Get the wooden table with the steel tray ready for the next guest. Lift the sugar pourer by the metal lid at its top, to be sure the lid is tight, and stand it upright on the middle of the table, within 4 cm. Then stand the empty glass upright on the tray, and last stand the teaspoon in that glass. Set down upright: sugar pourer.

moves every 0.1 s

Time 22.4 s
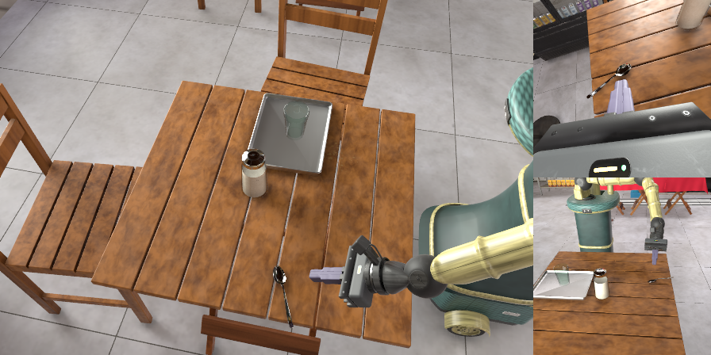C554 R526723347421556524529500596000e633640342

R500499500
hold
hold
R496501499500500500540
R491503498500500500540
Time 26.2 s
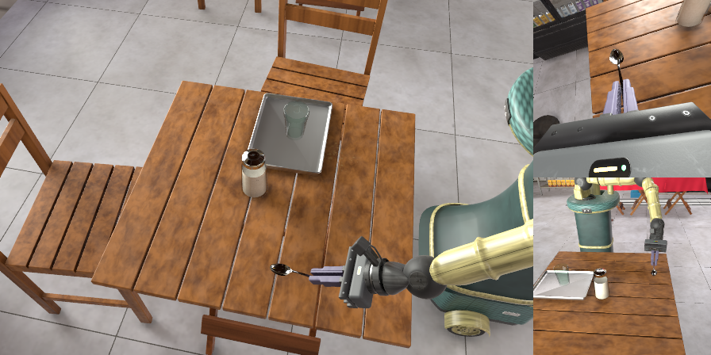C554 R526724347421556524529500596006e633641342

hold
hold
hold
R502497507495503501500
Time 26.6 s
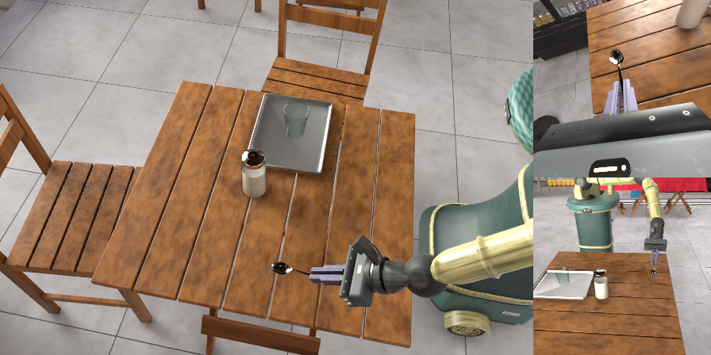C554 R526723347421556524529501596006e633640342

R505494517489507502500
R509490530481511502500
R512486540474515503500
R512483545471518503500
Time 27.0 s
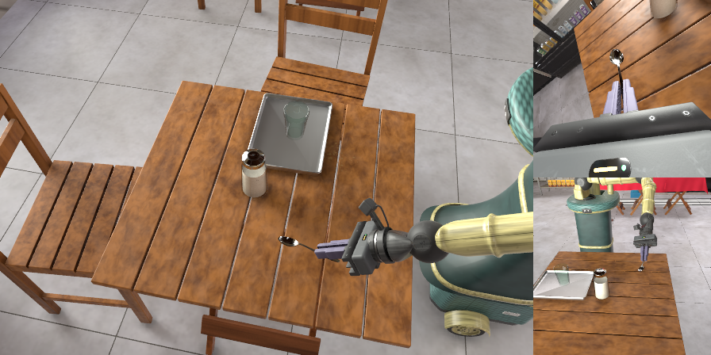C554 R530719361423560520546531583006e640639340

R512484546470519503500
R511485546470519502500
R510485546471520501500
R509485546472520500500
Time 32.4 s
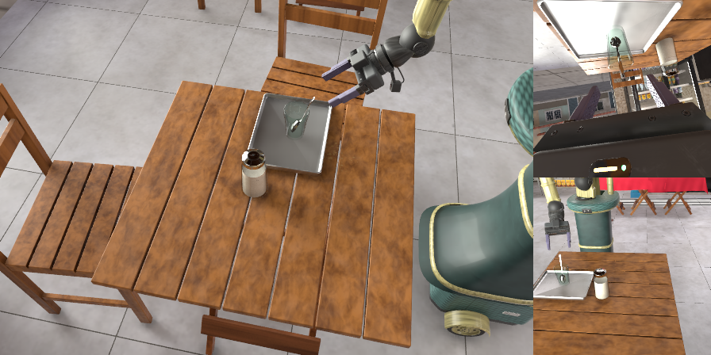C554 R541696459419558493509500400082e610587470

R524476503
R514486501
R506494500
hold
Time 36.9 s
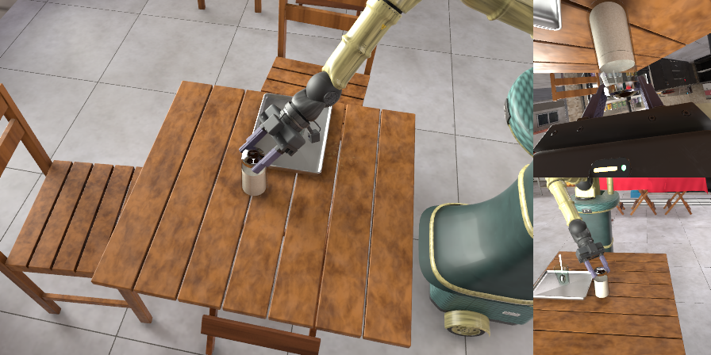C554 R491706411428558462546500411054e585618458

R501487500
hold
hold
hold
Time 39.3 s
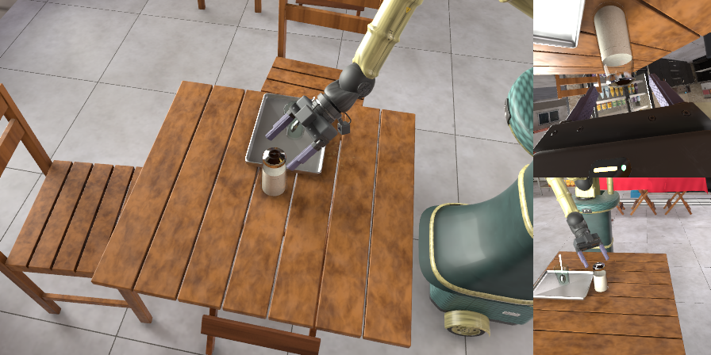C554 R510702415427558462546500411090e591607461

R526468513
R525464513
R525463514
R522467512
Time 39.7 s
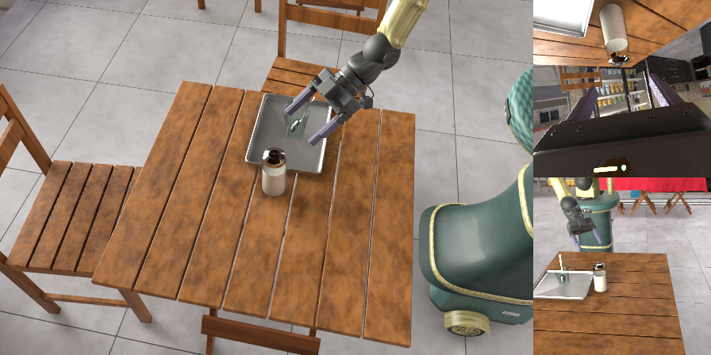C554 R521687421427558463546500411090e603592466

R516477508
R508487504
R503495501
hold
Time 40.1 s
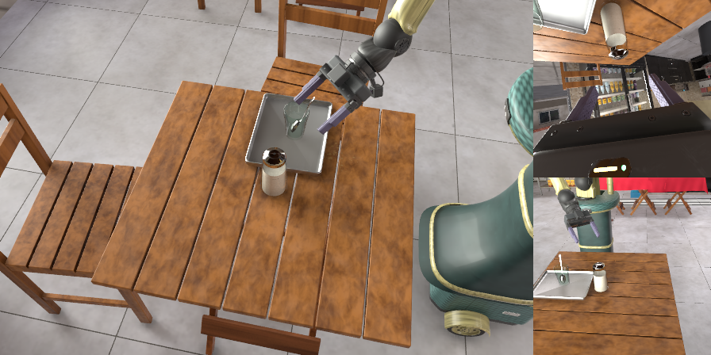C554 R524682423428558462546500411090e609586468

hold
hold
hold
hold
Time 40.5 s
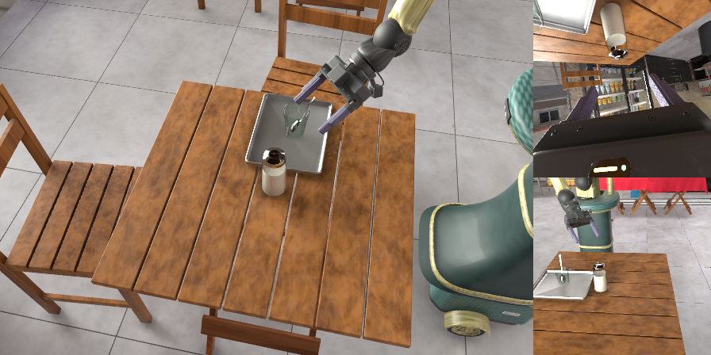C554 R524682423428558462546500411090e609586468

hold
hold
hold
hold
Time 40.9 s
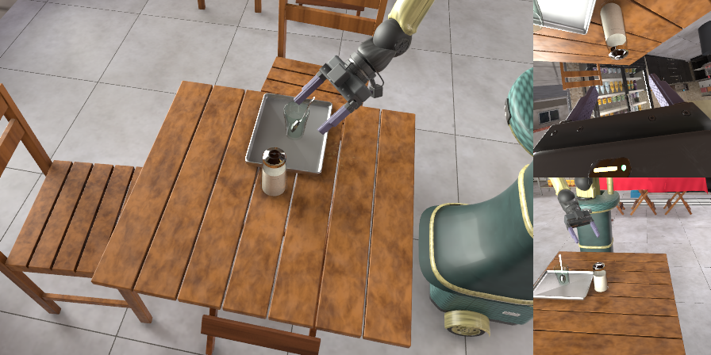C554 R524682423428558462546500411090e609586468

done
